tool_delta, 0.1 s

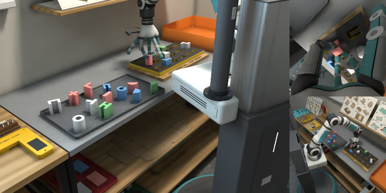R 11 545 1419, 3 98 -18, 65 12 75, 26, tips 0 -21 147, 106 -35 135, 11 17 146, -13 17 147, -106 -35 135. Base. Camera 1410, -1 48 88, 100 2 0

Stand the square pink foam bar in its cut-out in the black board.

R500500503498502500496t500502499i500500500m499499499r501497499l497499497 B500500500
